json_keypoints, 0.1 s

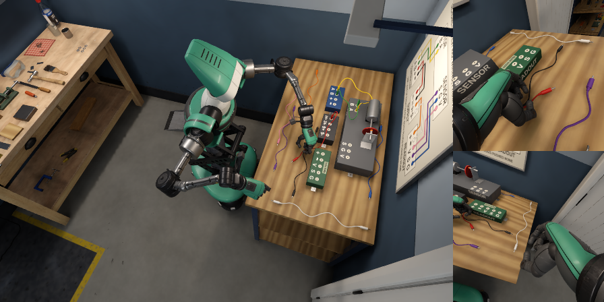R 415 -395 231, 0 35 -94, 100 -8 -3, 9, tips 18 30 106, 18 64 108, 7 43 74, -10 40 66, -22 39 59. L 547 -51 38, -24 -28 -93, -80 60 3, 9, tips 17 -30 106, 18 -64 108, 7 -43 74, -10 -40 66, -22 -39 60. Base. Camera 558 -827 1347, -26 43 -86, 93 34 -11
{"right": {"points": [414.3, -436.7, 343.4, 400.5, -393.6, 231.3, 429.1, -395.9, 230.6], "thumb": [17.9, 29.9, 106.1], "index": [18.0, 64.0, 107.8], "middle": [6.6, 43.2, 74.2], "ring": [-10.2, 40.3, 65.7], "little": [-21.7, 39.2, 59.2]}, "left": {"points": [575.8, -18.0, 150.0, 535.3, -42.6, 38.9, 558.2, -59.7, 38.0], "thumb": [17.5, -30.1, 106.2], "index": [17.6, -64.1, 107.8], "middle": [6.7, -43.2, 73.9], "ring": [-10.2, -40.4, 66.2], "little": [-21.6, -38.9, 59.8]}, "base": [0.0, 0.0, 0.000]}

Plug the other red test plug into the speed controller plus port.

{"right": {"points": [414.3, -436.2, 343.4, 400.4, -393.5, 231.3, 428.9, -395.8, 230.5], "thumb": [17.9, 29.7, 106.1], "index": [18.0, 64.4, 107.1], "middle": [6.6, 43.2, 74.3], "ring": [-10.3, 40.2, 65.8], "little": [-21.4, 39.2, 58.8]}, "left": {"points": [573.0, -26.3, 147.2, 532.4, -50.8, 36.0, 555.4, -68.1, 35.1], "thumb": [17.5, -29.4, 106.0], "index": [17.3, -64.1, 107.7], "middle": [6.6, -42.6, 73.4], "ring": [-10.2, -40.1, 65.8], "little": [-21.3, -38.9, 59.8]}}
